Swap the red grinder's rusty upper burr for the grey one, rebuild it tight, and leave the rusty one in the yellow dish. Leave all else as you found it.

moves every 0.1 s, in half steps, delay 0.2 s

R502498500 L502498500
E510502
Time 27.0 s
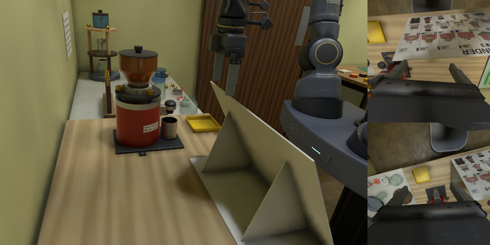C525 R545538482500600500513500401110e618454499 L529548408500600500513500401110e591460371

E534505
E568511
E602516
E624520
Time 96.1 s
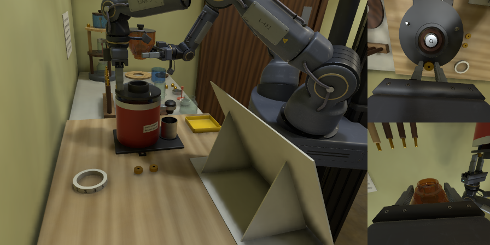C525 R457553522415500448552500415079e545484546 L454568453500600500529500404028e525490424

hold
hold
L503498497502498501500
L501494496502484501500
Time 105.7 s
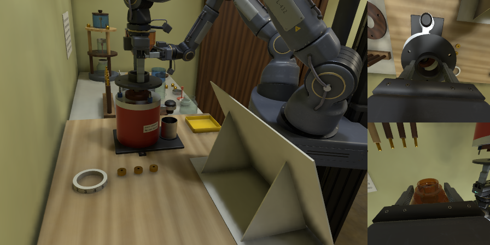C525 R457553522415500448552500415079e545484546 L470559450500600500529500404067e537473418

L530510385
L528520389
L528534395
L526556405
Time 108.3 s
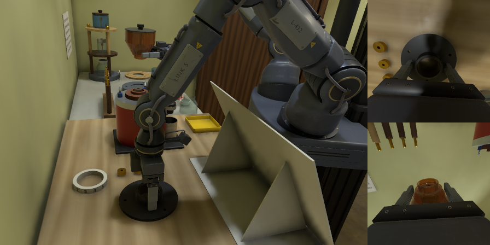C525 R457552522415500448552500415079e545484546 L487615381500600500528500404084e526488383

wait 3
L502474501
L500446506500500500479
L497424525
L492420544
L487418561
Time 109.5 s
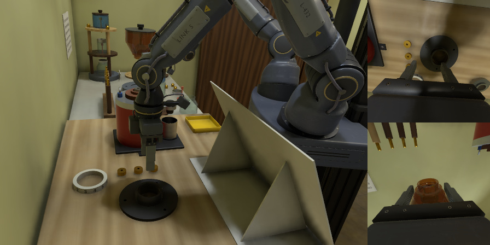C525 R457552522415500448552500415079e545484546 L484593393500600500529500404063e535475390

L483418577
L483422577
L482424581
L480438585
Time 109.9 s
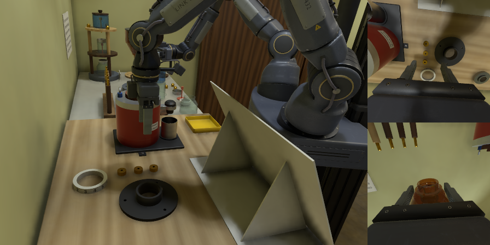C525 R457552522415500448552500415079e545484546 L479575411500600500529500404063e542468399

L478450595
L478466601
L477478605
L477486609
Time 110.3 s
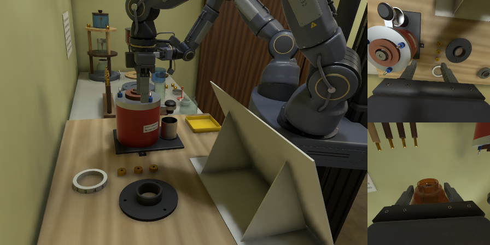C525 R457552522415500448552500415079e545484546 L475564427500600500529500404063e542468406

L477490605
L481498583
L487506561
L495506530
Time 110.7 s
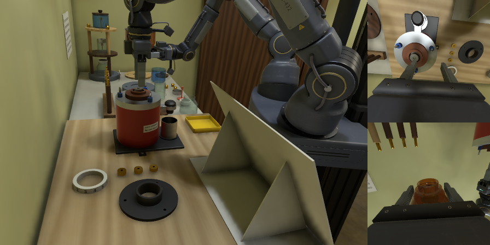C525 R457553522415500448552500415079e545484546 L470560451500600499529499404063e536475421

hold
hold
hold
hold
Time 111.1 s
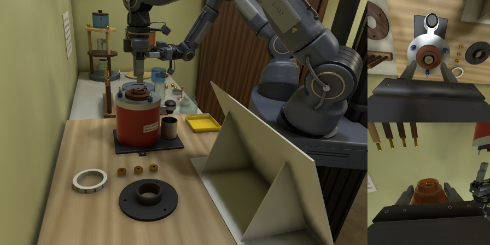C525 R457553522415500448552500415079e545484546 L468561457500600500529499404063e535477423

hold
hold
L501500496
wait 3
L503520499
L503540499
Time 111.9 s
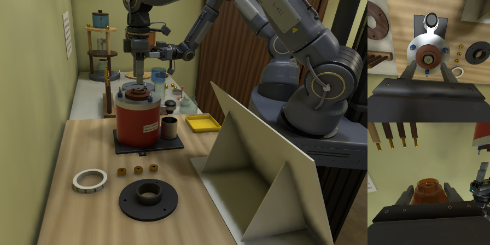C525 R457553522415500448552500415079e545484546 L468562457500600500529500404063e535477423

L503550499
L501544498
L503528497
L503510497
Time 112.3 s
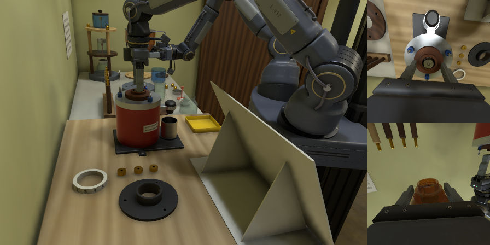C525 R457553522415500448552500415079e545484546 L468569457500600500529500404063e533479424

hold
L503498499500500500477
hold
hold
hold
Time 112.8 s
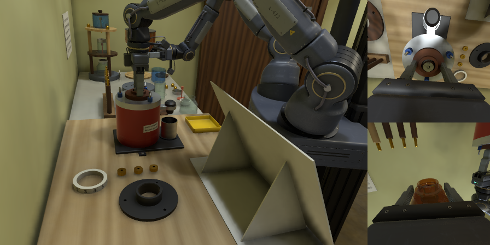C525 R457552522415500448552500415079e545484546 L468572457500600500529500404063e532480424

hold
hold
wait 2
L501478498
L501458498
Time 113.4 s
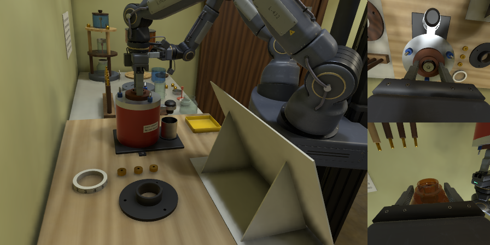C525 R457553522415500448552500415079e545484546 L468572457500600500529500404050e532480424

L501444498
L504444500
L515444506
L530448516
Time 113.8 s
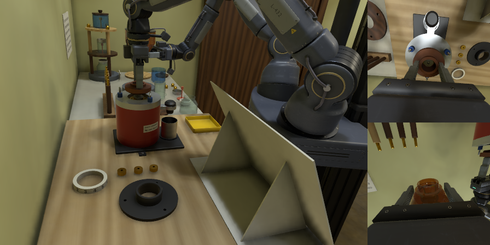C525 R457552522415500448552500415079e545484546 L468565457500600500529500404050e534478424

L558466533
L583488547
L598502557
L600506558
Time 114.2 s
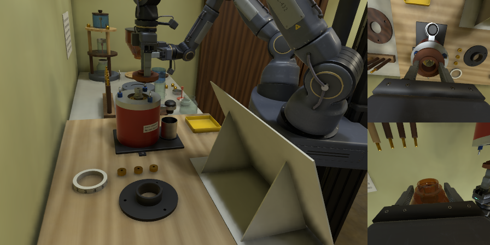C525 R457552522415500448552500415079e545484546 L476557461500600500529500404050e539473424

L595516554
L591530552
L586548550e518498526
L579560546
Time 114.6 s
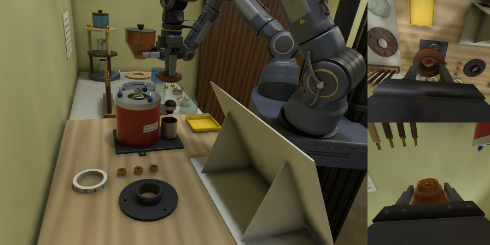C525 R457552522415500448552500415079e545484546 L496560473500600500529500404050e549467427

L576570542
L572574541
L570578540
L568578539
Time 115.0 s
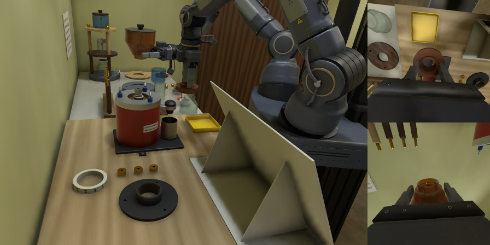C525 R457553522415500448552500415079e545484546 L511573483500600499529499404050e552467434

L567578537
L564576535
L547568527
L530556516
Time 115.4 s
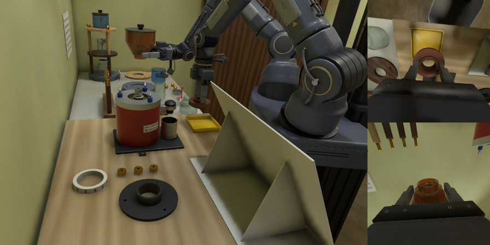C525 R457553522415500448552500415079e545484546 L525590491500600499529499404050e554472446

L513534505
hold
L501496498
hold
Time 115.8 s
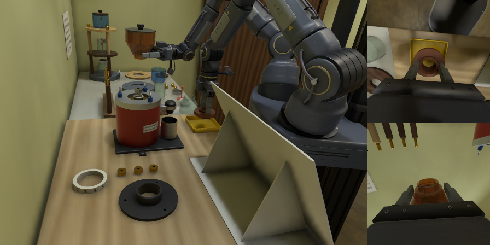C525 R457553522415500448552500415079e545484546 L530600495500600499529499404050e554479454

L503500499
L500518500502500501500
L499540502
L500552500
L502550501500500500516
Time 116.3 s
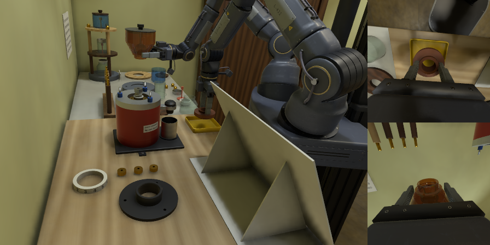C525 R457552522415500448552500415079e545484546 L530602495500600500529500404050e554480455

L503532499
hold
hold
hold
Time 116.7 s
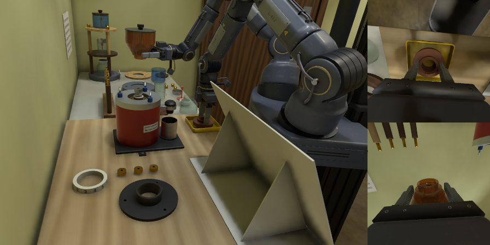C525 R457553522415500448552500415079e545484546 L530612495500600500529500404050e551486459

hold
hold
hold
L500470496
L497440490500500500506
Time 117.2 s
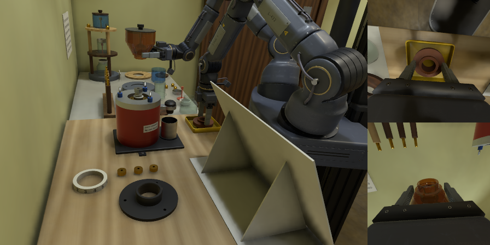C525 R457553522415500448552500415079e545484546 L530612495500600500529500404066e551486459

L492418471
L486414447
L479408432
L477410427
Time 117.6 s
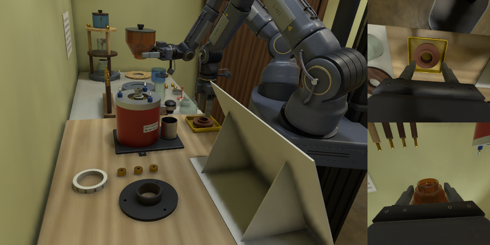C525 R457553522415500448552500415079e545484546 L528600492500600500529500404066e553479454

L476408424500500500500
L476408422
L476410424
L476410424
